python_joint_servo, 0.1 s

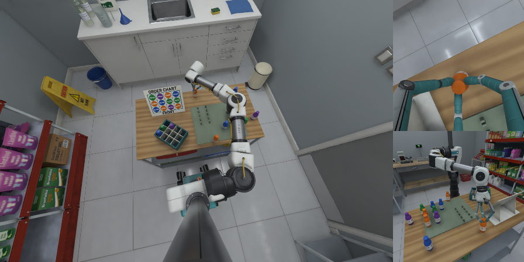R joints 93 23 -100 61 86 -70 -171, 813 -190 915, 24 0 -97, -84 -51 -21, 21, tips 0 -16 199, 15 9 199, -15 8 199. Torso joints 354. Base. Camera 66 -20 1854, 36 -9 -93, -24 -97 0
arm.servo_j([1.616, 0.402, -1.751, 1.060, 1.504, -1.228, -2.983])
arm.gripper.move(0.021)
arm.move_thumb(0.000, -0.016, 0.199)
arm.move_index(0.015, 0.009, 0.199)
arm.move_middle(-0.015, 0.008, 0.199)
torso.move(0.354)
base.move(0.000, 0.000, 0.000)

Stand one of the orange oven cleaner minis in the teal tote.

arm.servo_j([1.692, 0.412, -1.749, 1.091, 1.545, -1.286, -2.976])
arm.gripper.move(0.006)
arm.move_thumb(0.000, -0.008, 0.196)
arm.move_index(0.003, 0.002, 0.194)
arm.move_middle(-0.002, 0.001, 0.194)
